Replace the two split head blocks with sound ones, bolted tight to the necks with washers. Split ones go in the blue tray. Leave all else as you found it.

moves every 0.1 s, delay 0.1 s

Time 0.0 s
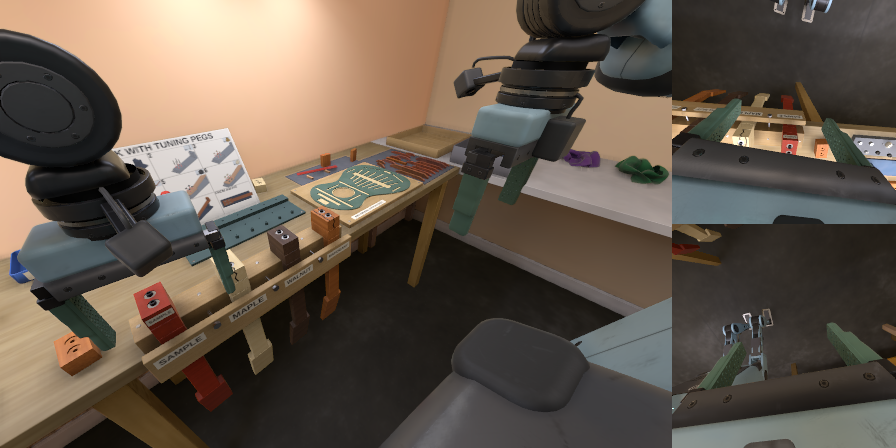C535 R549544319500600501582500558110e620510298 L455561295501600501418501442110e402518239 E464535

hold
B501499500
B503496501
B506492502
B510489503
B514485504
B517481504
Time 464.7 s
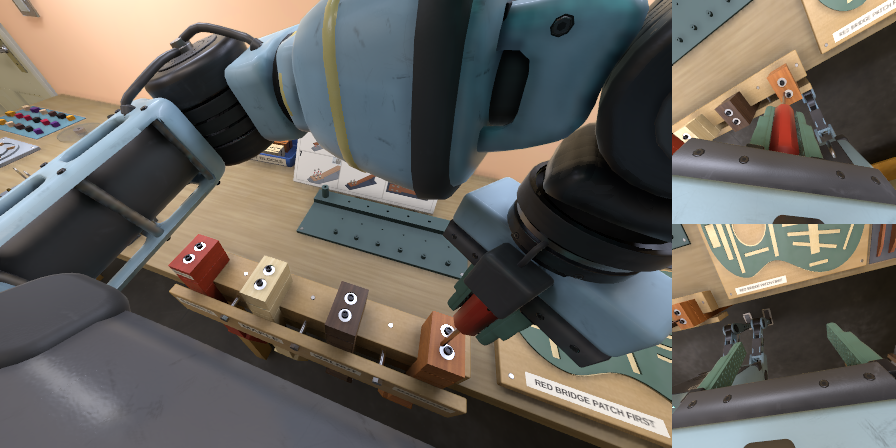C548 R602540242500600501594500465110e625506171 L535562274500600500536500407026e472526315 E520548

L500501501499552500500
L500501501500533500500
hold
L500501500
hold
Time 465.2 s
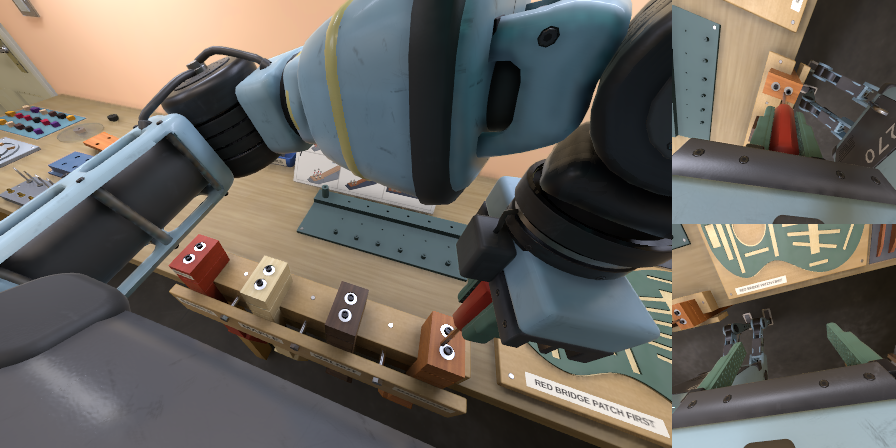C548 R602540242500600501594500465110e625506171 L535562274500600500477500403026e473530315 E520548

hold
L500498500500495500500e497488499
L500495499500488500500e493474498
L500495499500472500500e489465496
L500498499500457500500e492471495
L500499499500450500500
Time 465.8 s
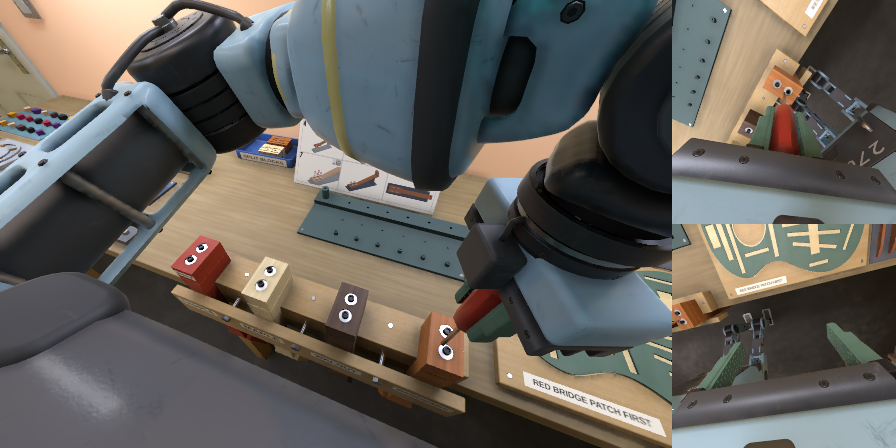C548 R602541242500600501594500465110e625506171 L535561274500600500508500400026e471521315 E520548

L500498500501450499500e495483496
L500499500501450500500
L501500499500450500500
L501500499500449500500e496485495
L501500500500449500500
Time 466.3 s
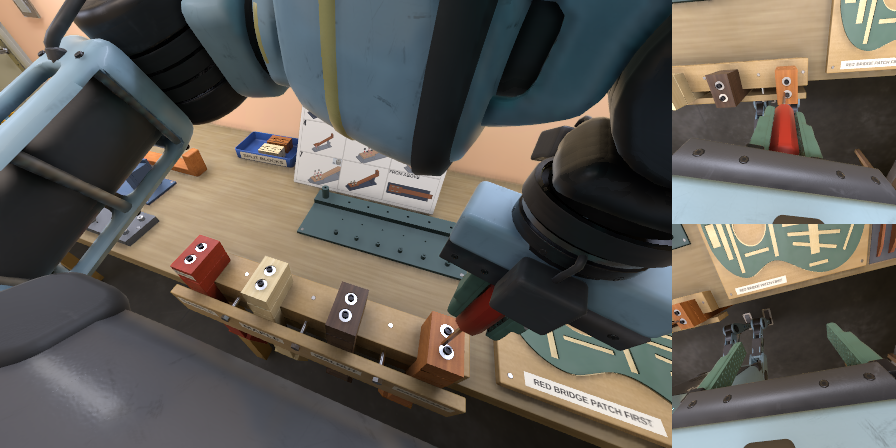C548 R602540242500600501594500465110e625506171 L535561273500600500585500447026e468513313 E520548

L501499499501449500500
L501499499501449500500
L501500500500450500500
L501500501500450499500
L500499501500449500500e496484492
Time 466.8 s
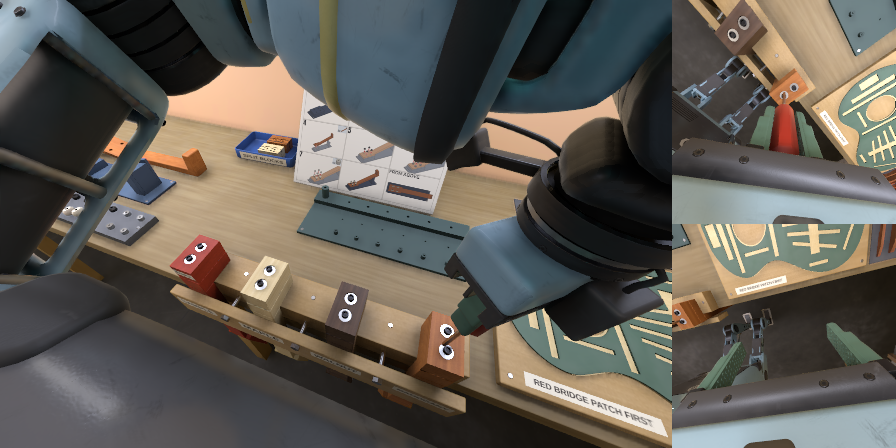C548 R602540242500600501594500465110e625506171 L536561274500600500592500539026e467505309 E520548

L500499500500449500500
L501499500501449500500e497482489
L501500500501450500500
L500500501500450500500
L500500501500450500500e498493496
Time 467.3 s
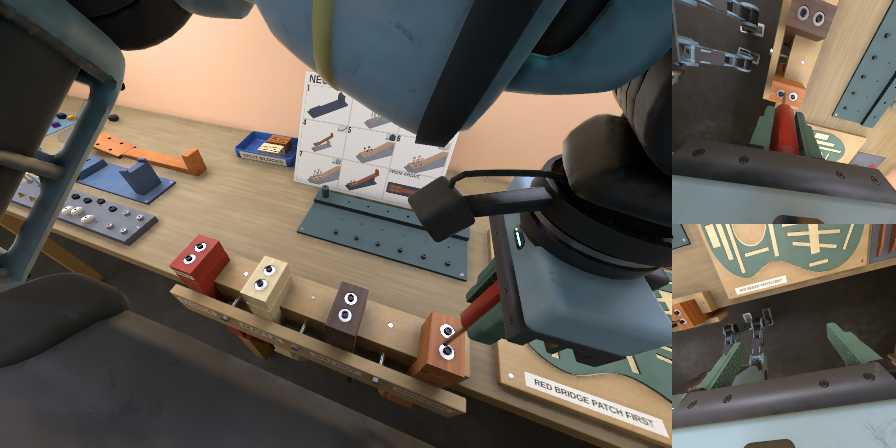C548 R602540242500600501594500465110e625506171 L536560274500600500522500598026e465496304 E520548

L500499501500449500500e499496498
L500500501500449500500e500501501
L499500501501449500500
L499500501501453500500e499501501
L500501500500471500500
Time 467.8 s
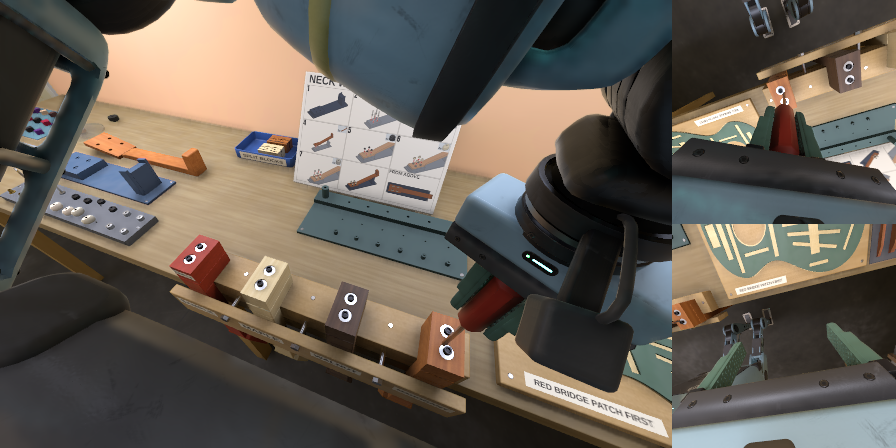C548 R602540242500600501594500465110e625506171 L536561274500600500433500574026e465494303 E520548

L500503500
L500504500500498500500
L500503500
hold
L500500500
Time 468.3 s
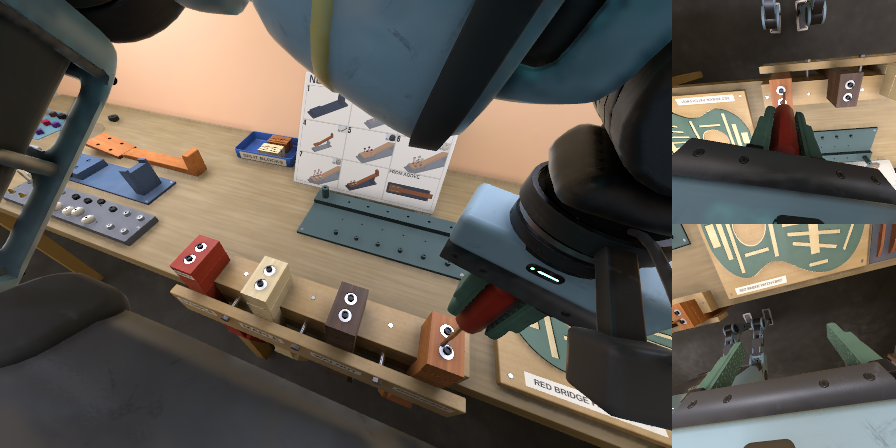C548 R602540242500600501594500465110e625506171 L536562274500600500421500562026e465495304 E520548

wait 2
L500500500500520500500
L500500500500541500500
L500501500500549500500
L501501499500549500500e503516509
L501501499499549500500
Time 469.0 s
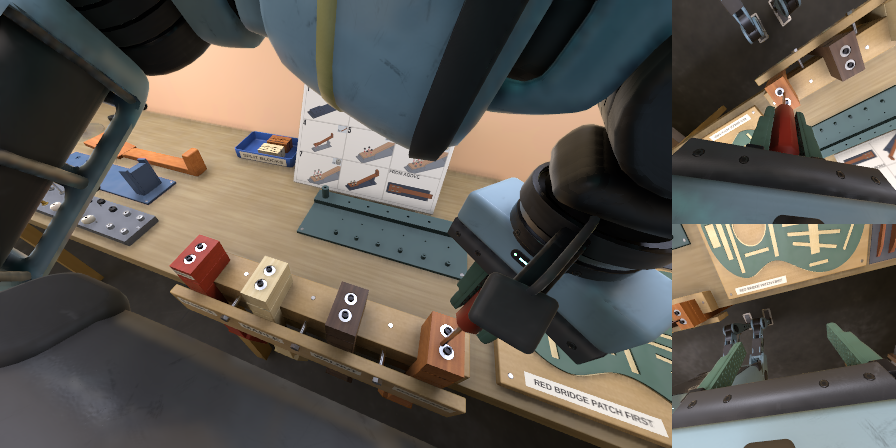C548 R602540242500600501594500465110e625506171 L536562274500600500468500595026e466501307 E520548

L500501499499549500500
L500501499499549500500e503515507
L500501499500549500500
L500501499500550500500
L500501499499550500500e504515505
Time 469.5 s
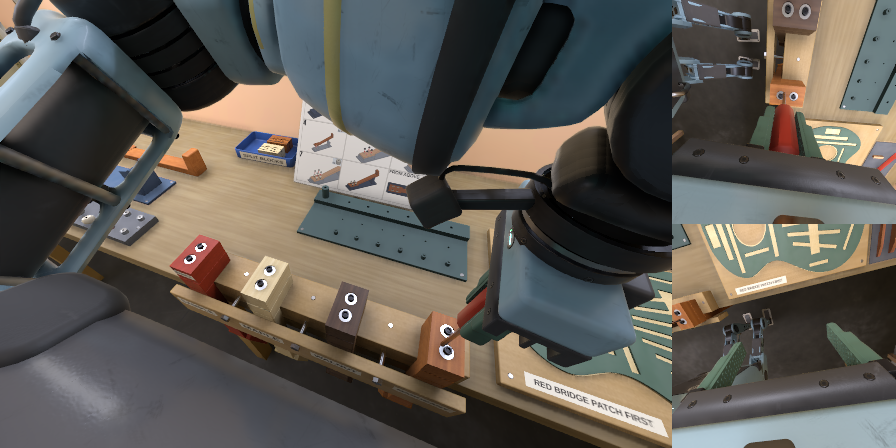C548 R602540242500600501594500465110e625506171 L536562274500600500556500583026e468509311 E520548

L499501499499549500500
L499501499500549500500
L499501499500549500500e503514504
L499501500499546500500
L499501500499529500500
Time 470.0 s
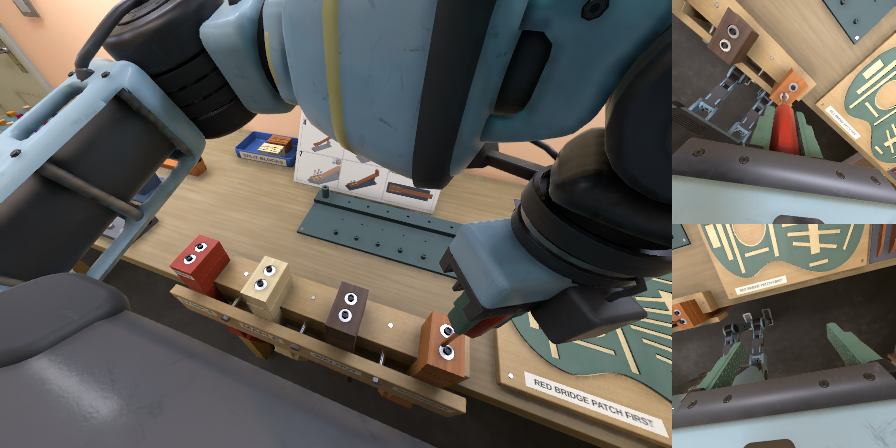C548 R602540242500600501594500465110e625506171 L535562273500600500600500506026e470517313 E520548

L500501500500510500500
hold
hold
L500501500500518500500e500503501
L499501501500537500500
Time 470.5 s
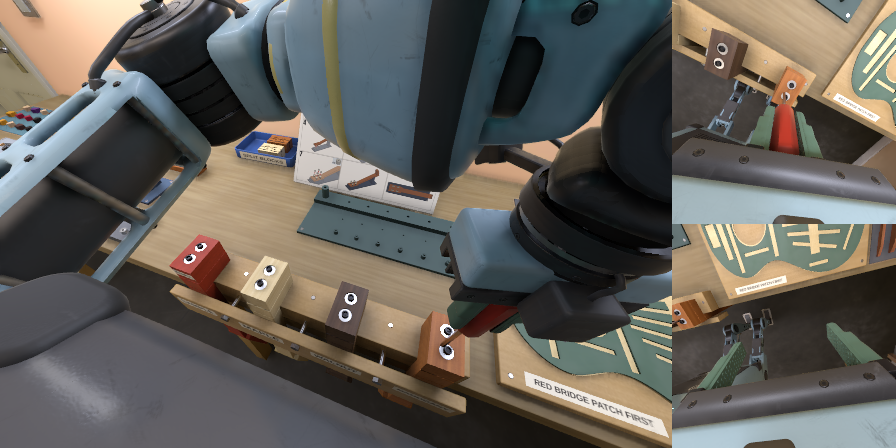C548 R602540242500600501594500465110e625506171 L535562273500600500599500486026e470519314 E520548

L499501501500545500500e501508502
L499501500500545500500e498497500
L500501500500545501500e499495499
L500501501500545501500
L500501501499545500500e499502501
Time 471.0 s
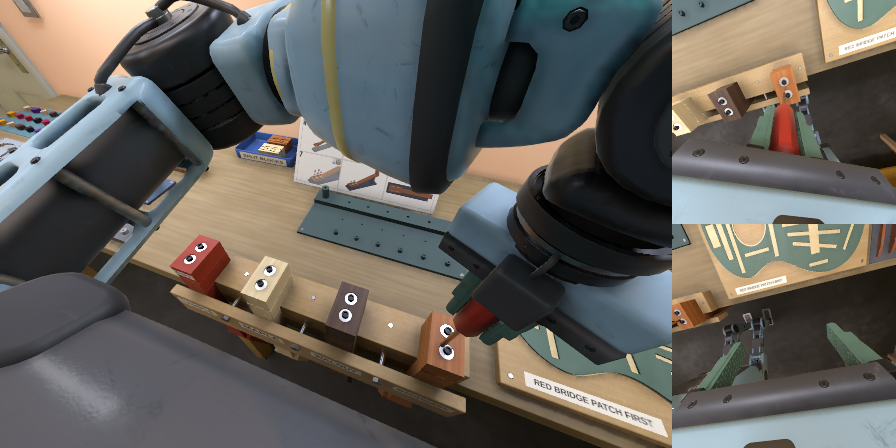C548 R602540242500600501594500465110e625506171 L535562274500600500556500417026e470520314 E520548

L500501501499545500500e498497500
L500501501500545500500
L500501501500542500500
L500501501500526500500e501505501
hold
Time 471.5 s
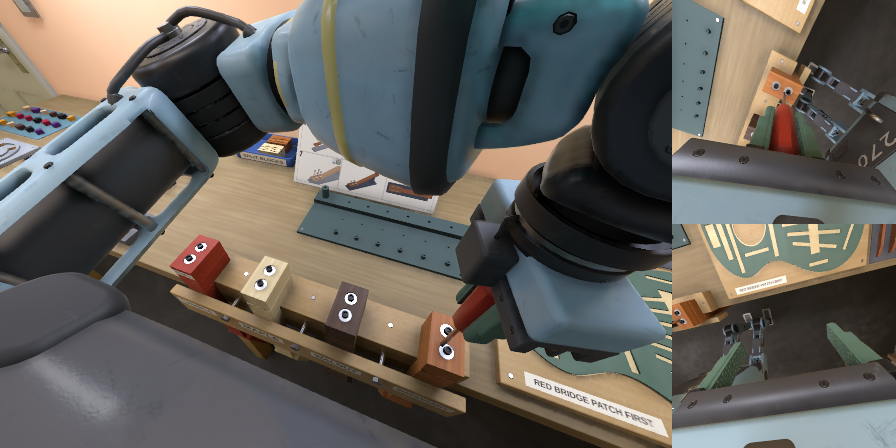C548 R602540242500600501594500465110e625506171 L535562274500600500481500402026e471523315 E520548

hold
L500501500500500500500
hold
L500500500500499500500
L500497500500495500500
L500495500500488500500
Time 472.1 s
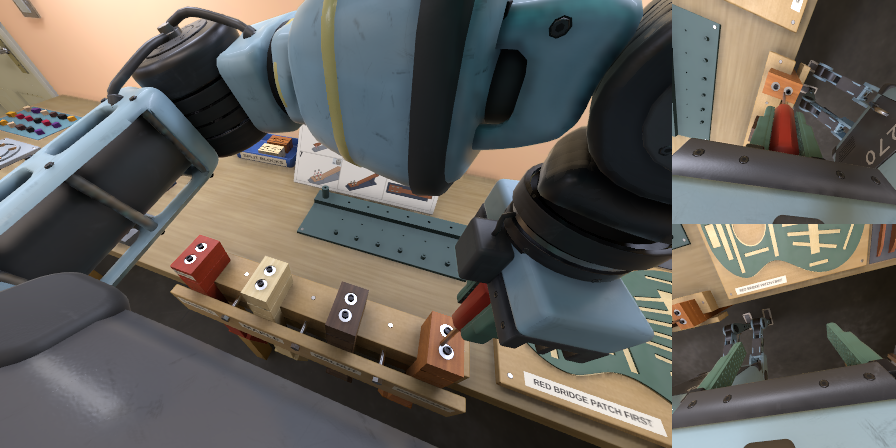C548 R602540242500600501594500465110e625506171 L535562274500600500479500402026e471523315 E520548

L500495499500472500500
L500498499500457500500e496488498
L500499499501451500500
L500499499501450500500
L500499499500450500500e497486496
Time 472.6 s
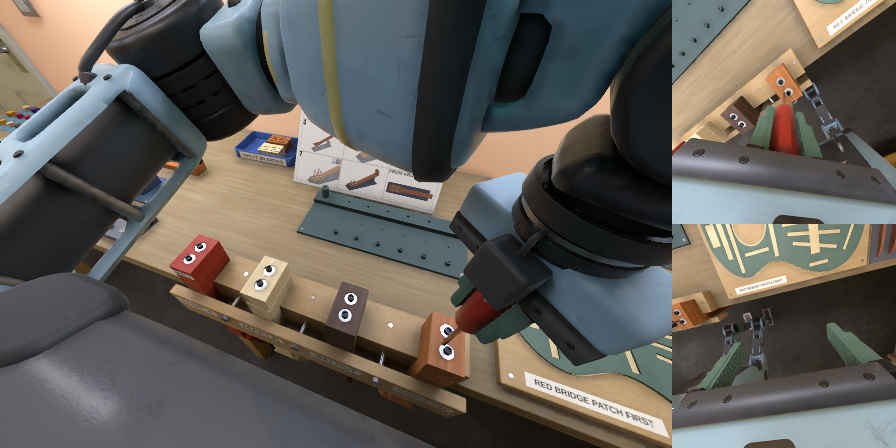C548 R602540242500600501594500465110e625506171 L535560274500600500543500410026e470518314 E520548

L501500500500449499500
L501500500501449499500e495483495
L500500499500450500500
L501499499500449500500e497484494
L501500500500449500500
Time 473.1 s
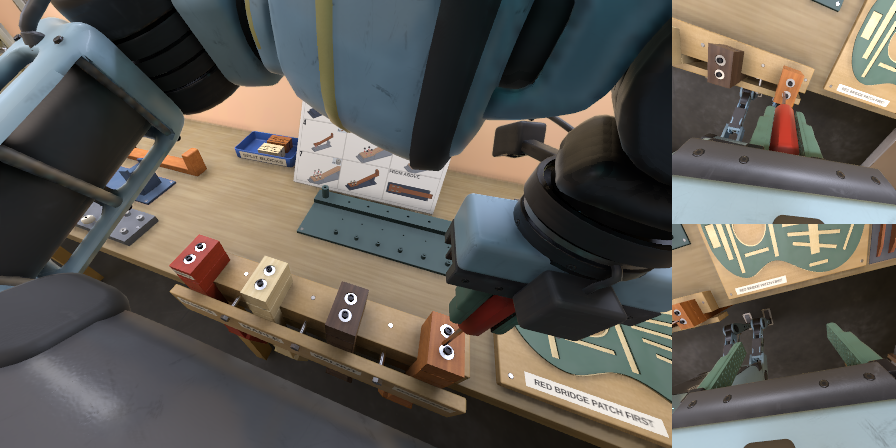C548 R602540242500600501594500465110e625506171 L535561273500600500598500483026e468510312 E520548

L501499500500449500500e497481491
L501500500500450500500
L501499500501449500500
L500500501501449500500e497483490
L500500501500449500500
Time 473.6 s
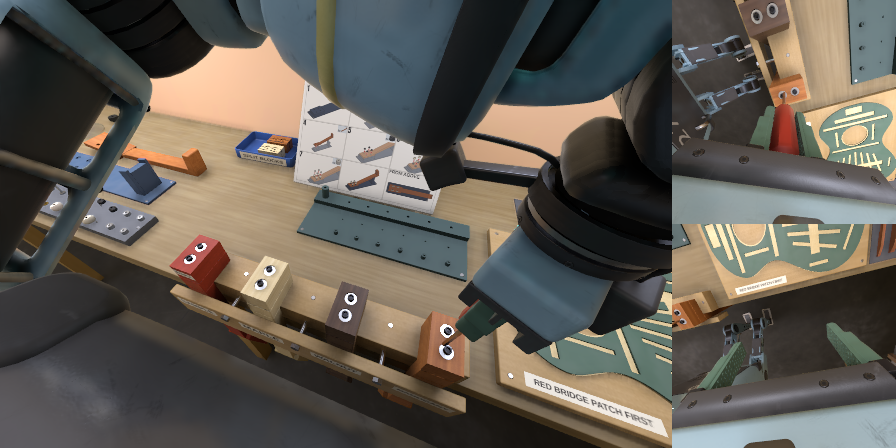C548 R602540242500600501594500465110e625506171 L536561273500600500571500570026e466502307 E520548

L500499500500449500500e497482489
L501499501500449500500e498490494
L501500501500449500500
L500501501500449500500e499500500
L499499501501450500500e499499500
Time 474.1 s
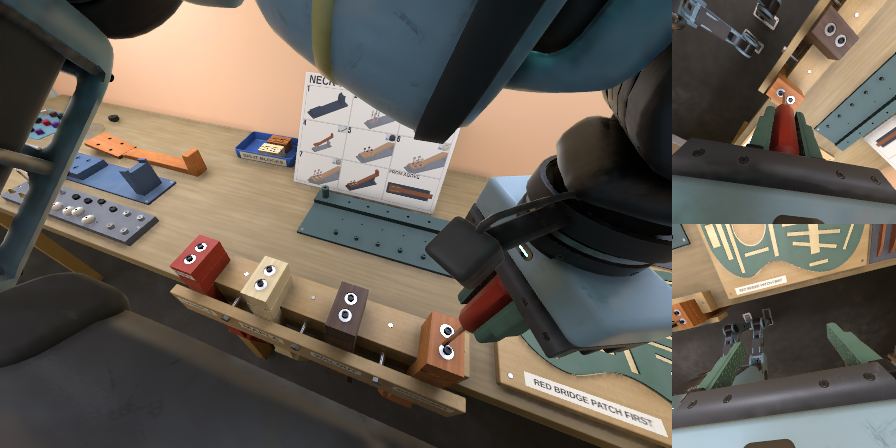C548 R602540242500600501594500465110e625506171 L536561274500600500483500599026e465494303 E520548

L499500501501450500500e499500501
L499500501501452500500e499500500
L500501500500471500500e500505503
L500502500500489500500
L500503500e501505504
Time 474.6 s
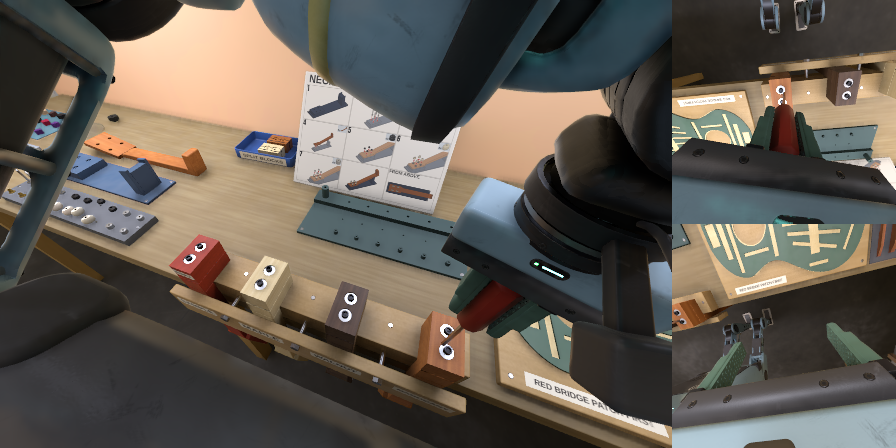C548 R602540242500600501594500465110e625506171 L536561274500600500422500562026e465495304 E520548

L500504500
hold
hold
hold
L500500500500521500500
L500500499500541500500
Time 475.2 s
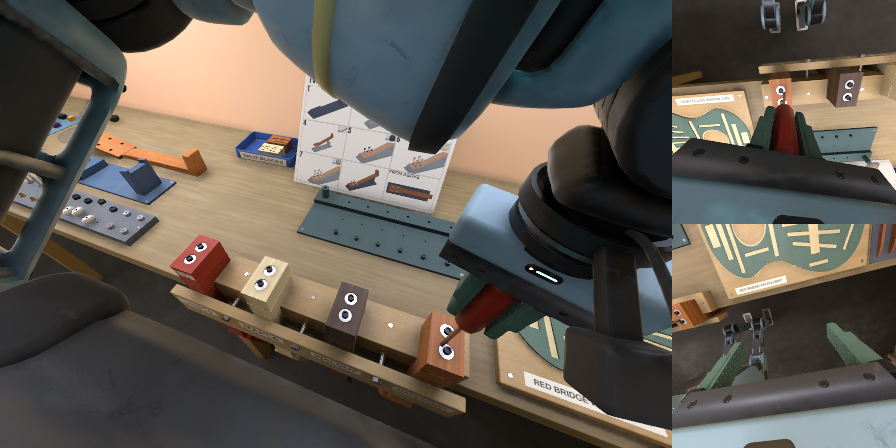C548 R602540242500600501594500465110e625506171 L536562274500600500421500562026e465497305 E520548

L500500500499549500500e503516509
L500501500499549500500
L501501499500549500500
L500501499500549500500e503515507
L500501499499549500500
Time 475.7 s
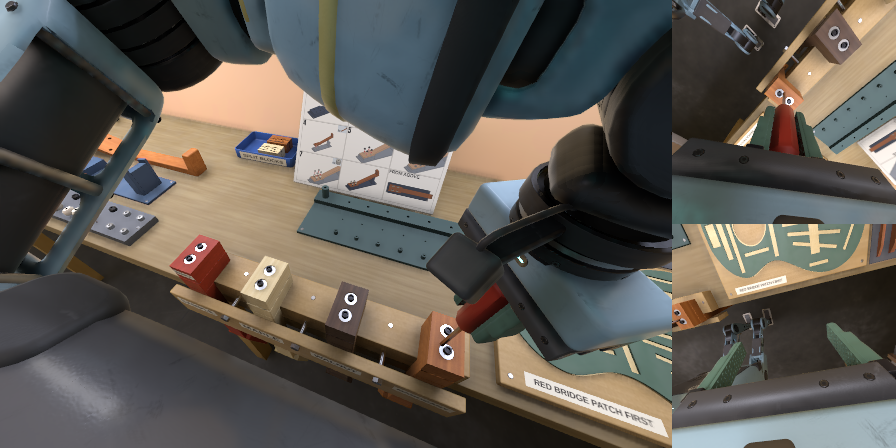C548 R602540242500600501594500465110e625506171 L536562274500600500495500600026e467506310 E520548

L500501499499549500500
L500501499500550500500e504514505
L499501499500550500500
L499501499500549500500
L499501499499549500500e503514504
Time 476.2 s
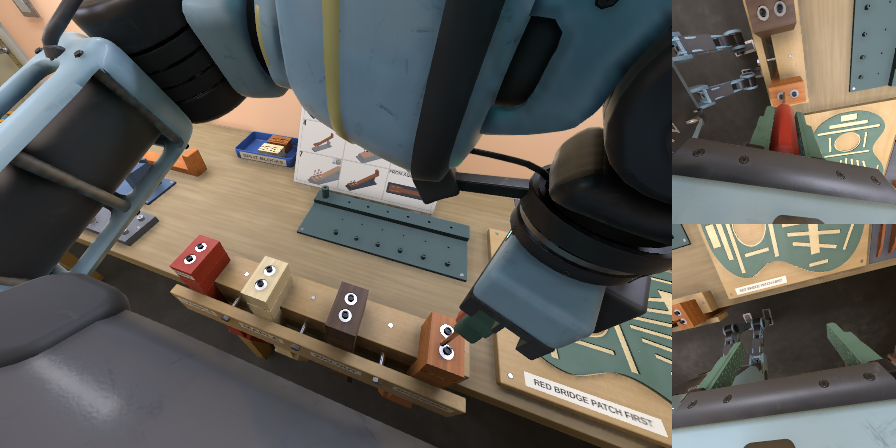C548 R602540242500600501594500465110e625506171 L536562274500600500577500564026e469513313 E520548

L500501500499549501500
L499501500499547501500
L499501500500529500500
hold
L500501500500501500500
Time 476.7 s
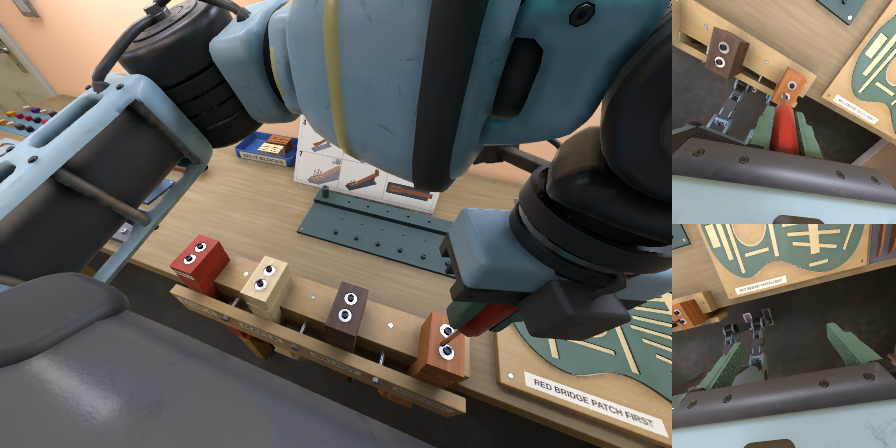C548 R602540242500600501594500465110e625506171 L535562273500600500599500489026e470520314 E520548

hold
L500501500500503500500
L500501500500519500500e500503501
L499501500500535500500
L499501500500543500500e500503501
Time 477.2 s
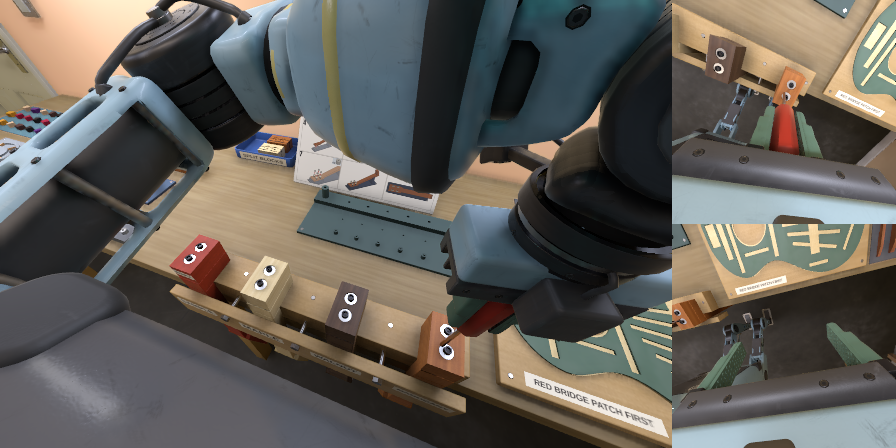C548 R602540242500600501594500465110e625506171 L535562273500600500597500476026e471521314 E520548

L499501501500545500500e498494499
L500501501499545501500
L500501501499545501500e501505501
L500501501500545500500e498497500
L500501501500544500500e499498500
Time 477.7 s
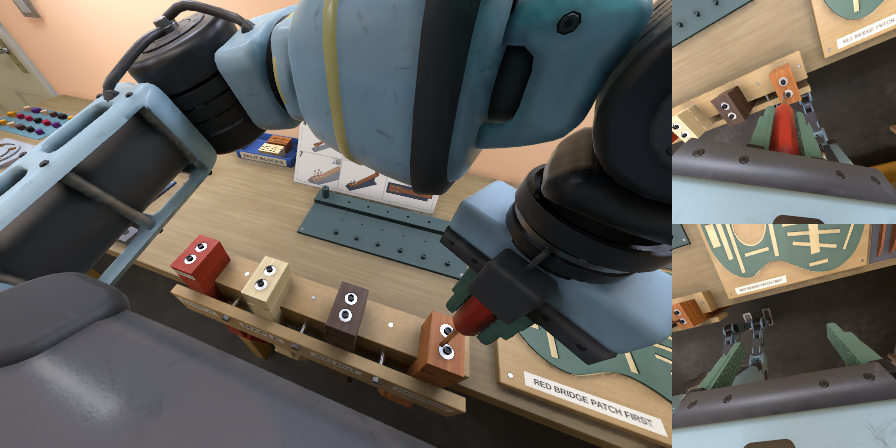C548 R602540242500600501594500465110e625506171 L535562274500600500548500413026e471522315 E520548

L500501501500545500500
L500501501500542500500e502510502
L500501501500527500500
hold
L500501500500501500500
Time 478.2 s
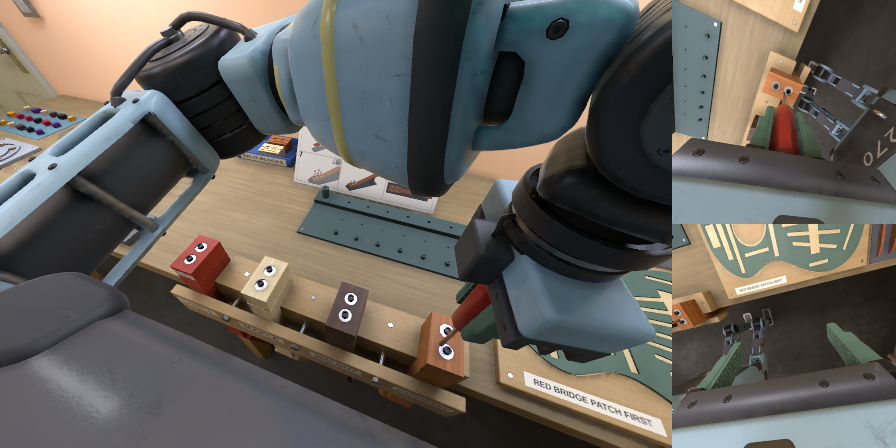C548 R602540242500600501594500465110e625506171 L535562274500600500478500402026e471524315 E520548

hold
L500500500500499500500
L500497500500495500500
L500495500500487500500
L500495500500472500500e498490498
L500498499500457500500e497486497
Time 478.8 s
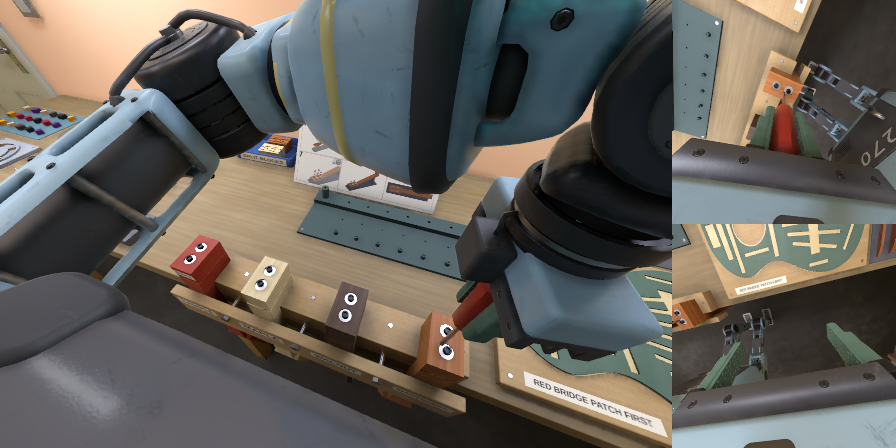C548 R602540242500600501594500465110e625506171 L535561274500600500486500401026e471523315 E520548

L500499499501451500500
L500499499501449500500
L501499499500449499500e496484496
L501500499500449499500
L500500500500450500500
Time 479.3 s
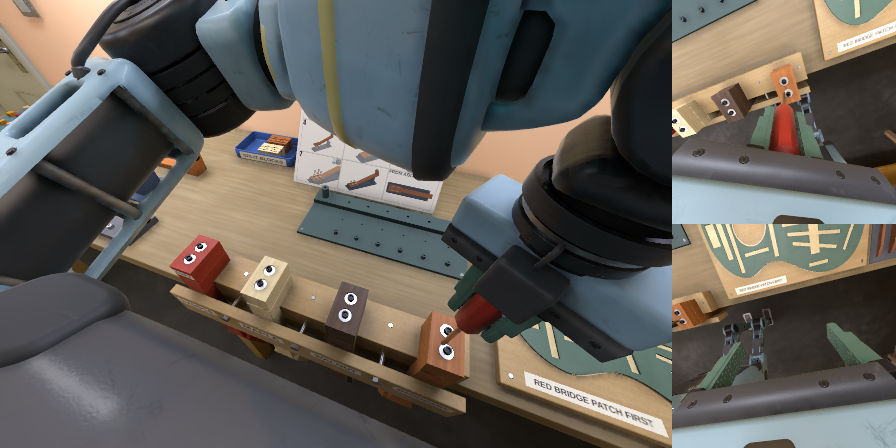C548 R602540242500600501594500465110e625506171 L535561274500600500567500426026e469516313 E520548

L500500500500449500500e496485495
L501500500500449500500
L501499499501449500500e497483493
L501499499501450500500
L501500500500450500500e497483492
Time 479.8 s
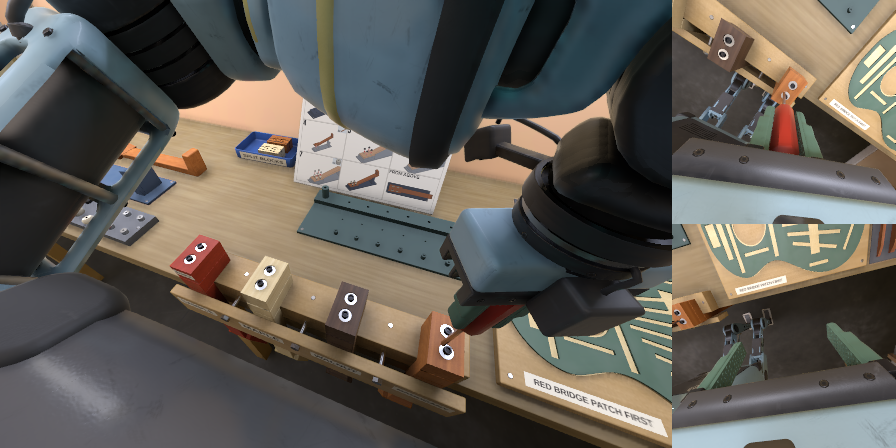C548 R602540242500600501594500465110e625506171 L535561274500600500599500512026e467508311 E520548

L501500501500449500500
L501499501500449500500e496482490
L500500500500449500500
L500500500501449500500
L500499501501449500500
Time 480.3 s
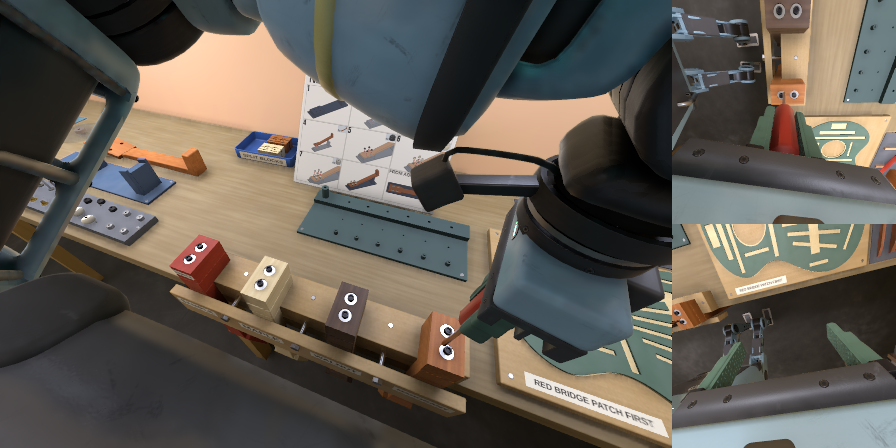C548 R602540242500600501594500465110e625506171 L536561274500600500548500588026e465498306 E520548

L500499501500450500500e498492495
L500499501500449499500e499498499
L500500501500450499500e499498499
L500500501500449500500e500501501
L499500501500453500500
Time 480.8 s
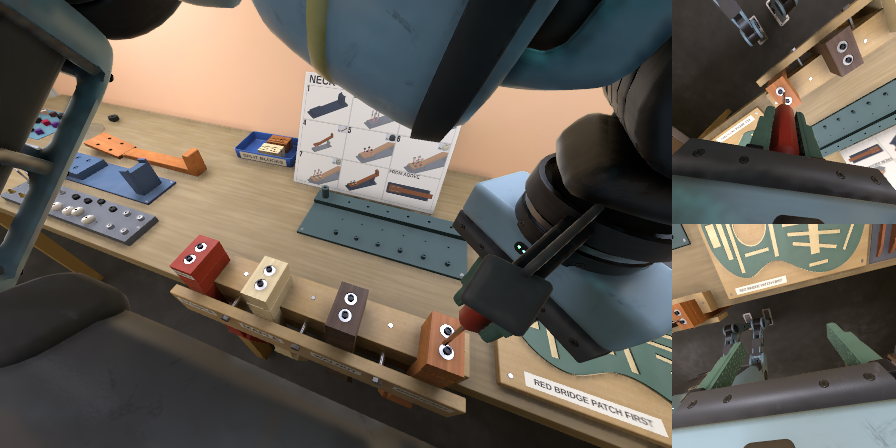C548 R602540242500600501594500465110e625506171 L536561274500600500457500590026e464494303 E520548

L499502501500471500500e500500500
L500503500501489500500e502505503
L500504500
L500503500e502508505
Le501507505
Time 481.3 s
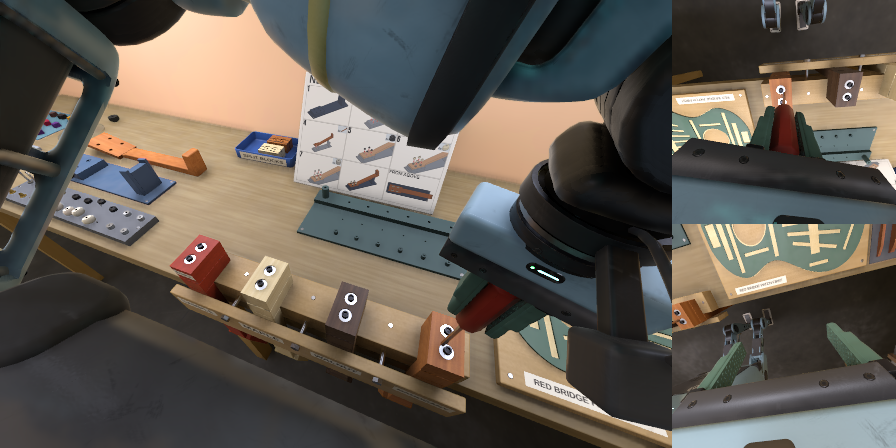C548 R602540242500600501594500465110e625506171 L536562274500600500421500561026e465496304 E520548

hold
hold
hold
L500500500500521500500
L500500499499542500500
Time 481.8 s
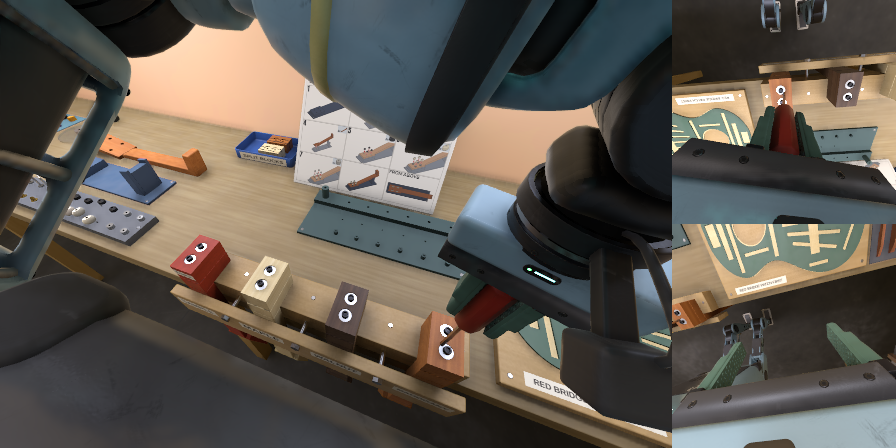C548 R602540242500600501594500465110e625506171 L536562275500600500424500565026e465498305 E520548

L500501500499549501500e504517509
L501501500500549500500
L501501499500550500500
L500501499500550500500e504515506
L500501499499550500500
